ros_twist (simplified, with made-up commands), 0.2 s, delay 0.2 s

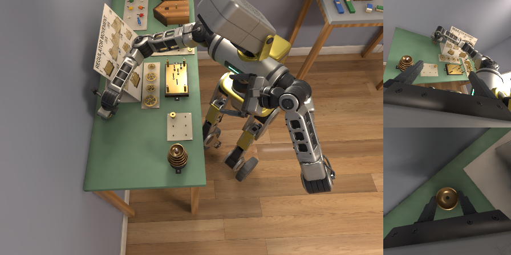R 512 -432 21, 14 -37 -92, -94 -34 0, 51. L 249 68 406, 23 -85 -47, -84 -42 34, 110. Base. Camera 689 332 1118, -33 -33 -88, -70 72 -1

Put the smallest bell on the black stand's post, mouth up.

right_twist: {linear: {x: -0.004, y: 0.029, z: 0.114}, angular: {x: 0.00, y: 0.00, z: 0.02}}
right_gripper: {position: 0.039}
left_twist: {linear: {x: 0.000, y: 0.000, z: 0.000}, angular: {x: 0.00, y: 0.00, z: 0.00}}
left_gripper: {position: 0.110}
cmd_vel: {linear: {x: 0.000, y: 0.000}, angular: {z: 0.00}}
